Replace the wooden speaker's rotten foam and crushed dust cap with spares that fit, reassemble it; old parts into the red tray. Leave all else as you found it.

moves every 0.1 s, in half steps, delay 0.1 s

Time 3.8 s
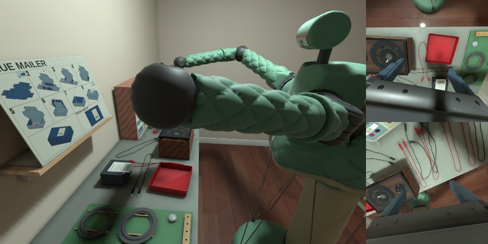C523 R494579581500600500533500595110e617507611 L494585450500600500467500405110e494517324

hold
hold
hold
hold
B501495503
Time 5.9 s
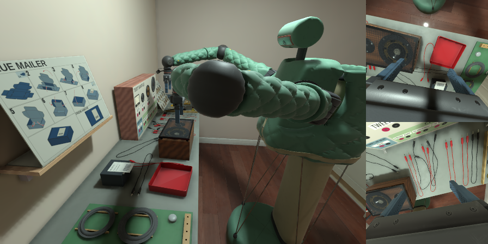C523 R471578590500600500514500599110e586506644 L496585462500600500486500401110e519517339

hold
hold
hold
hold
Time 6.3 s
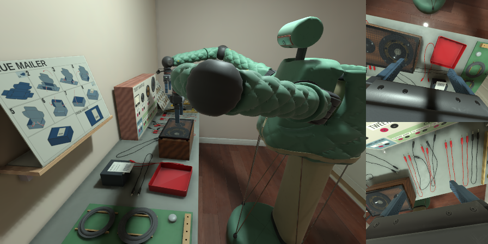C523 R471579592500600499514501599110e587507644 L495585463500600499486499401110e519517339

R505498492500504500478 L501500497500496500478
R507504491500510500500 L500502500500490500500
R512508488500518500500 L499506503500480500500
R515512482500526500500 L498510504500470500500
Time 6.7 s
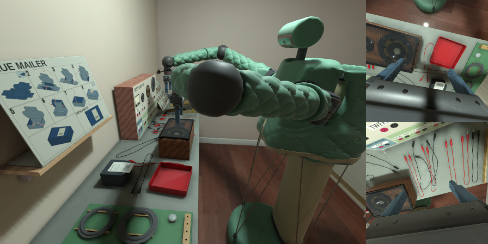C523 R472580590500600500520500598088e587507644 L495586463500600499491500400091e518517340

R518514475500532500500 L497514502500466500500
R522516471500534500500 L497516502500464500500
R521516469500536500500e484496489 L497514502501462502500e490504511
R519516470500536500500e482496490 L495514503501460502500e492502514
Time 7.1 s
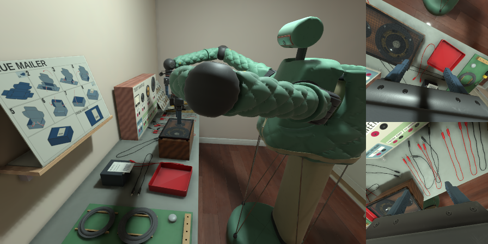C523 R475583586500600499540500592088e587507644 L494589464501600499514499401088e517518341

R520516472500536500500e484514496 L495512503500462500500e489504516
R523518472500536500500e483530503 L495514503500462500500e490508515
R521518473500536500500e483524499 L496514505500462500500e488510512
R520518472500536500500 L496516505500462500500e489508513
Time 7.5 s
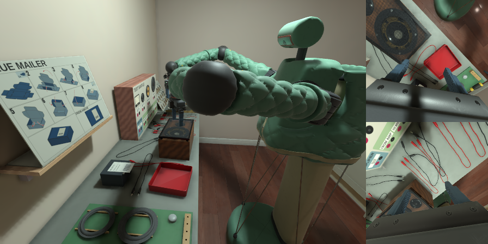C523 R480588580500600500566500575088e587510645 L492593465500600500546499411088e516518343

R520516472500536500500 L495514503501462502500
R522516471500536500500 L496514500501462502500
R520516472500536500500 L497514502500462500500
R520518472500536500500 L495514503500462500500
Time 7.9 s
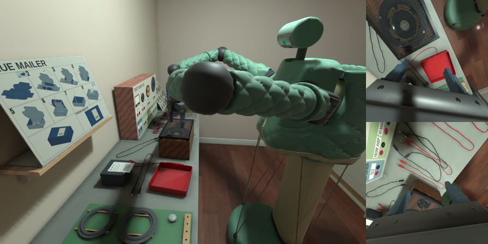C523 R483592575500600500582500557088e586510645 L491596466500600500567500425088e515518344

R519518473500536500500e478496487 L495514503501462502500
R520518472500536500500 L495514503501462502500
R522516471500536500500 L496514505500462500500
R521516473500534500500e481520495 L498516504500462500500e488506519
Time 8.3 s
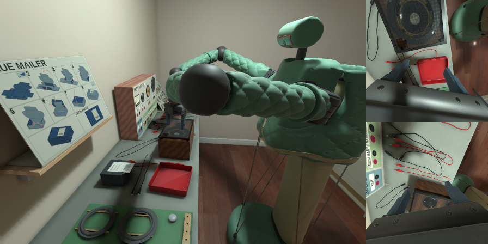C523 R488598568500600500596500529088e585509644 L489600468500600500587500452088e514520347

R520516474500534500500e478532499 L496518505500462500500e490506515
R521520473500536500500e477526497 L493526504500464500500e489514516
R525528467500536500500 L491546505501470502500e483528519
R526540461500534500500 L491564505501478502500e481536523
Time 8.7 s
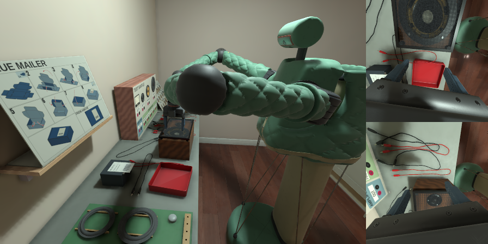C523 R492603563500600500600500502088e583513644 L488606469500600500597500478088e512521349

R528552460500524500500 L495556503500488500500
R527556463500514500500 L497536502
R523546472 L500514500
R515530482500502500500 L503502498
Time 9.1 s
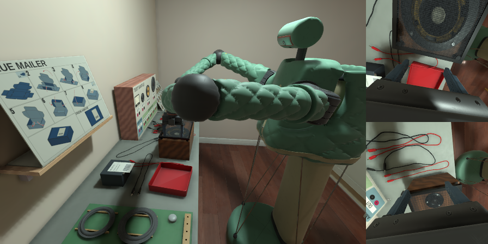C523 R498615555500600500599500486088e578517642 L486618470500600500599500486088e510526352

R507510491
hold
hold
hold
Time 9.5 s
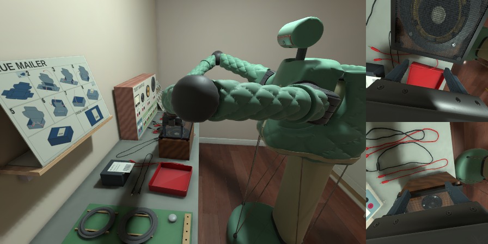C523 R499618553500600500599500485088e577518642 L486617470500600500599500485088e510526351

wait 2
R505494497
L502496496
hold
L503496498
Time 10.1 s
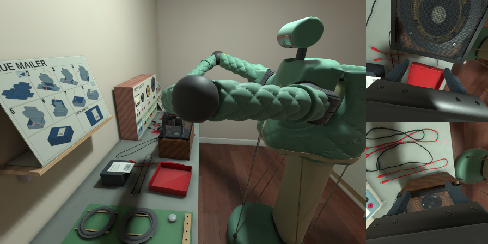C523 R499617553500600500599500485088e578518642 L486617470500600500599500485088e510526351

hold
hold
R502504499501500502500 L502504499
R500512500 L502512499502500499500
R500522500e479508489 L502524499
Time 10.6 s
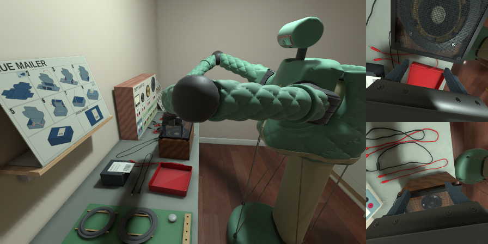C523 R499618553500600500599500485088e577518642 L487618470500600500599500485088e510527351

R502528499 L502530499
R502522496 L502524499
R502516496 L502514499
R502506492 L503506505
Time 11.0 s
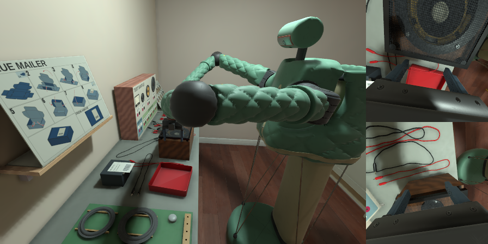C523 R499624554500600500599500485088e576519642 L486624471500600500599500485088e509529352

R501500486 L504500511
R499496482 L505496513
R499496482 L505496513
R499496482500500500500 L504498511
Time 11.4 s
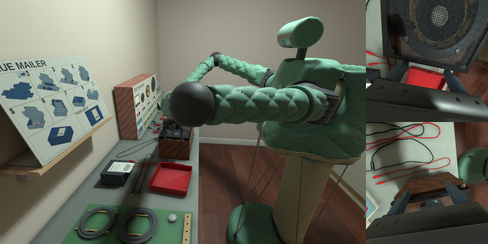C523 R499625552500600500599500485088e574520641 L487625473500600500599500485088e508530354

R499496479 L504498514
R498494478 L504496514503500501500
R498490478 L504492514
R498486478 L504488514
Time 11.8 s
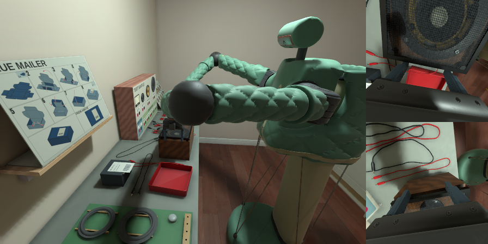C523 R499625552500600502599500485088e573520640 L487625473500600498599500485088e507530355

R498482478 L504484514
R498480478 L504482514
R499476479 L505480516
R501476478 L507478517
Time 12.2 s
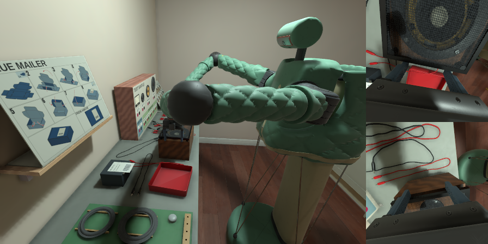C523 R498625551500600503599500485088e573519640 L486625473500600498599500485088e507529355

hold
hold
hold
hold
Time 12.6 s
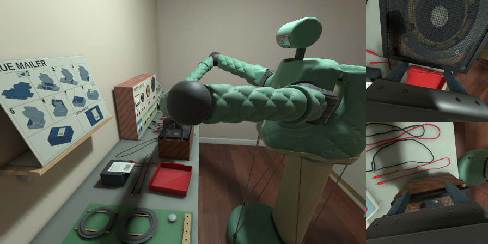C523 R498625551500600503599500485088e573519640 L487624473500600497599499485088e507529355

hold
hold
R499482479 L505482516e494502513
R499484479 L505486516
R499488479 L505490516
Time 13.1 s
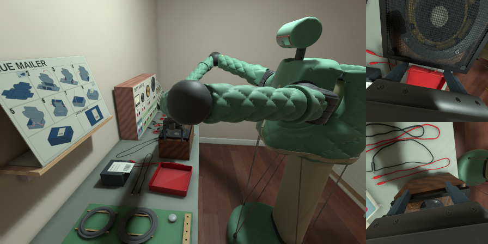C523 R498625551500600503599500485088e573519640 L487624473500600497599500485088e507529355

R499490479 L503492517
R498494480 L503496517
R499496482 L505498516
R499496487 L503498510
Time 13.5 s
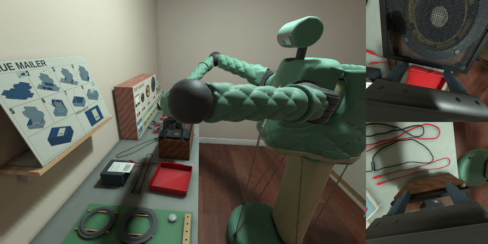C523 R499625551500600502599500485088e573520640 L487625473500600498599500485088e507529356

R500496493 L502498503
R502496499 L502498499
R502496503e496502498 L501498495
L500498493
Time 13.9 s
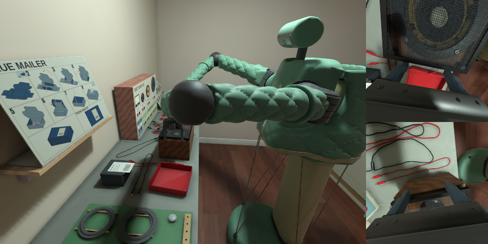C523 R499625551500600501599500485088e573520640 L487625473500600499599500485088e508530355

hold
hold
hold
L501498490
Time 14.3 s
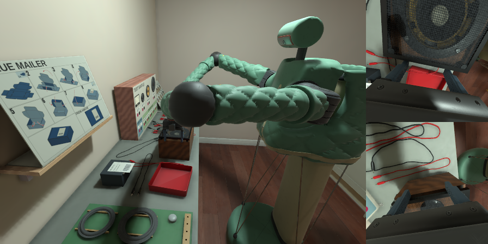C523 R499625552500600500599500485088e574519641 L487625472500600500599500485088e508530354

R502496499 L499498482
L497496476
L499496475502498499495
L503496482508492490500
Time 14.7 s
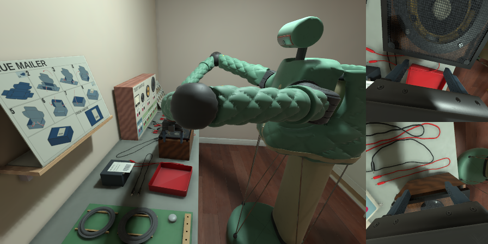C523 R498625552500600500599500485088e574519641 L486625468500600501599500486084e510530349

L505496488517482478488
L506496487527468463500e521548453
L509494488534460452489
L509490492538454447500
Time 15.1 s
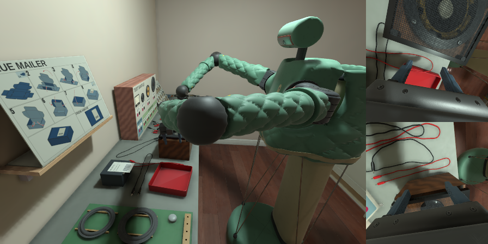C523 R499625552500600500599500485088e574520641 L487624466519597517598480502062e513536342

L507488500539454449489
L508486509539454449500
L507486517539454449500
L506484518539456449500
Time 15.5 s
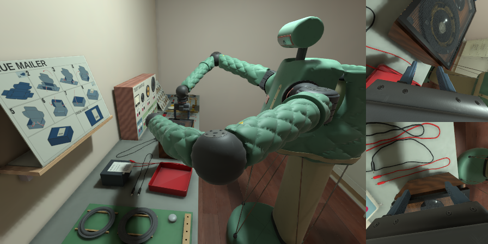C523 R499625552500600500599500485088e574520641 L488622467541574554578441521050e522551329

R503498501 L505484516539456449500e532576472
L502484511538456450500
L497484506539454449500
L496482500539454449500
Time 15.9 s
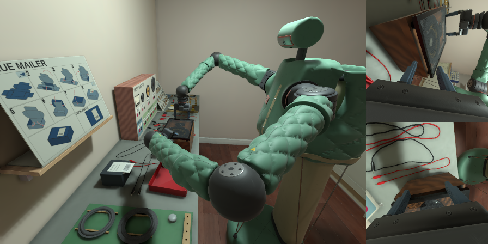C523 R499625552500600500599500485088e574520641 L488619470537532587535408519050e534571317

L495484499538456450500
L495486499531464458500
L498492501522474471500
L502494511512486486500
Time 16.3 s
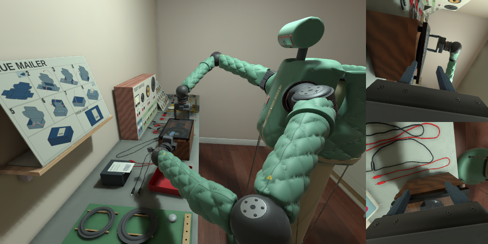C523 R499625552500600500599500485088e574520641 L486616469519504598504400504050e542583312

L505496520
L506496522
L506498518
L504496511
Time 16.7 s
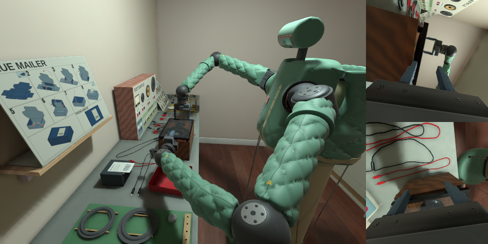C523 R498625552500600500599500485088e574520641 L487616472515500599500400500050e544587313

L504496507
hold
hold
hold
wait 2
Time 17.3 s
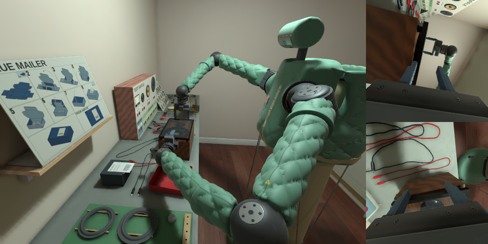C523 R499625552500600500599500485088e574520641 L487616474515500599500400500050e543588314

R504498502 L504498502
hold
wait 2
L501496502
hold
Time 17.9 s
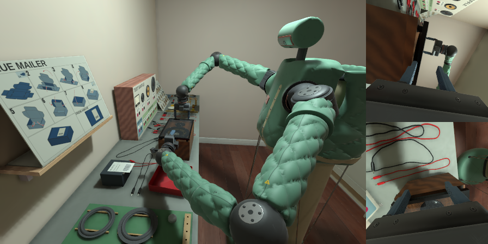C523 R499625552500600500599500485088e575520641 L487616474515500599500400500050e543588314

hold
L502498503
L503498505
L503496505
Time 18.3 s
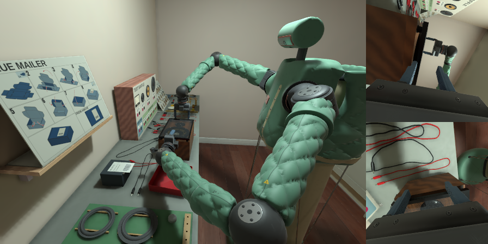C523 R499625552500600500599500485088e574520641 L487616475515500599500400500050e543588314

L503496505
L503498505
L503498505
L503498501
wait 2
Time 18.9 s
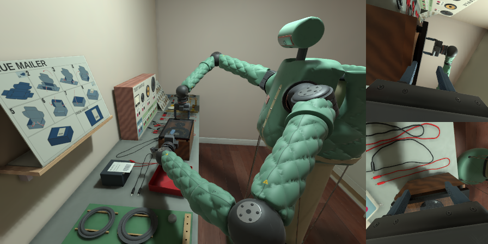C523 R499625552500600500599500485088e574520641 L487616475515500599500400500050e542588315

L503496501
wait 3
L502498503
hold
hold
L502500503
L502502503
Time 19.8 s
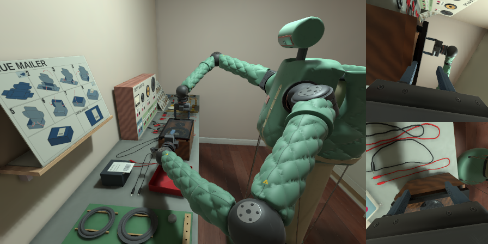C523 R499625552500600500599500485088e574520641 L487616475515500599500400500050e542588315

L502504503
hold
L505502504
hold
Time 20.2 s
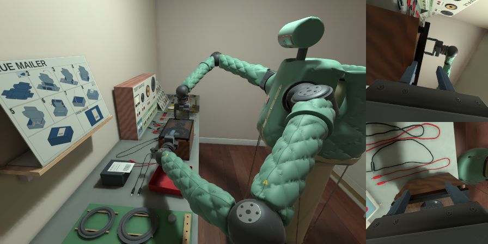C523 R499625552500600500599500485088e574520641 L487617475515500599500400500049e542589315

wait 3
L503500505
hold
L504498507
L503498510
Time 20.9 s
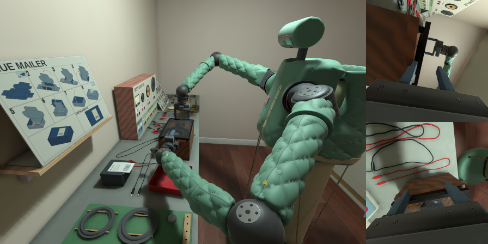C523 R499625552500600500599500485088e574520641 L487617476515500599500400500050e542589315

L503498510
L504498507
hold
L502498503
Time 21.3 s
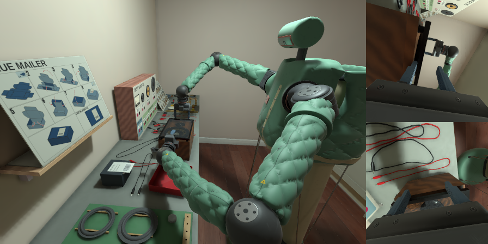C523 R499625552500600500599500485088e574520641 L487617477515500599500400500050e541590316

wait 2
L503498501
hold
R502498503 L503498501502500503500
R503498510 L504496500502500508500
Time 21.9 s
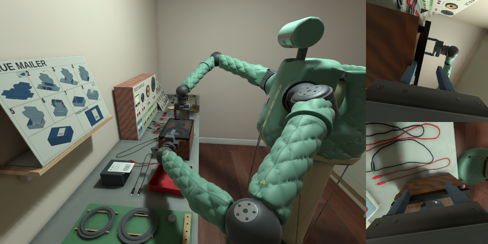C523 R499625552500600500599500485088e574520641 L487617477515500599501400500050e541590316

R503498510 L505496501503500512500
L507496500503500517500
L507496500502500520500
L507496500502500520500
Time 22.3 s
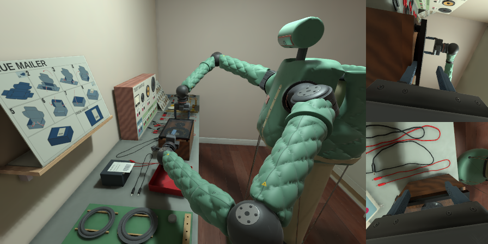C523 R499625554500600500599500485088e576520642 L488617477515500599510401498050e542591316

L504498500502500515500
hold
L500498500501500497500
L497498499498500485500
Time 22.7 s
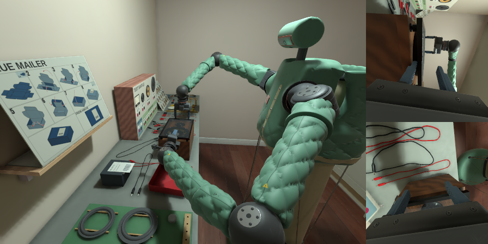C523 R499625554500600500599500485088e576520642 L489617477515499599517401497050e543592316

L496498500496500477500
L496498500496500474500
L497498499498500480500
hold
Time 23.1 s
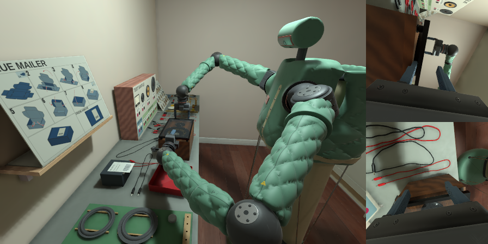C523 R499625554500600500599500485088e576520642 L487617477515499599500400499050e542591316

L502496492
L500496484
L497498476
L498500469
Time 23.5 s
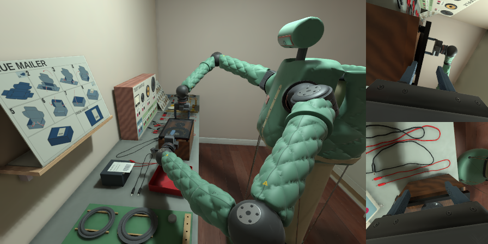C523 R499625554500600500599500485088e576520642 L487617475515499599500400499050e543590315

L500500472495506508500
L504502486489514516500e476466507
L507504500478526529500
L510508506469536542500
